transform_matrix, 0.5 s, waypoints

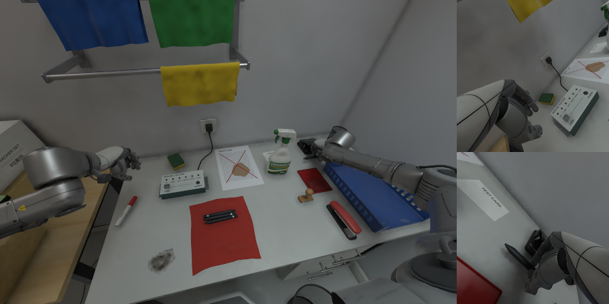R 677 -622 765, 0 -24 -97, 100 -1 0, 0, tips 18 39 122, 19 64 124, 7 48 73, -11 45 65. L 573 237 963, 17 -6 -98, -93 33 -18, 26, tips 15 -29 134, 25 -72 135, 7 -72 135, -11 -72 131. Base. Head -11 43. Camera 136 -17 1411, 72 -14 -68, -20 -98 0
right matrix: 0.006 1.000 -0.004 0.677 0.971 -0.006 -0.240 -0.622 -0.240 -0.002 -0.971 0.765; gripper: 0.000; thumb: 0.018 0.039 0.122; index: 0.019 0.064 0.124; middle: 0.007 0.048 0.073; ring: -0.011 0.045 0.065
left matrix: -0.335 -0.927 0.166 0.573 -0.942 0.330 -0.058 0.237 -0.001 -0.176 -0.984 0.963; gripper: 0.026; thumb: 0.015 -0.029 0.134; index: 0.025 -0.072 0.135; middle: 0.007 -0.072 0.135; ring: -0.011 -0.072 0.131
base: 0.000 0.000 0.000
head: -0.200 0.749

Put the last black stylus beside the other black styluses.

right matrix: 0.006 1.000 -0.003 0.646 0.971 -0.006 -0.240 -0.612 -0.240 -0.001 -0.971 0.831; thumb: 0.018 0.043 0.121; index: 0.020 0.060 0.122
left matrix: -0.332 -0.928 0.167 0.573 -0.943 0.326 -0.062 0.237 0.003 -0.178 -0.984 0.963; gripper: 0.027
base: 0.001 0.000 0.000
head: -0.210 0.746
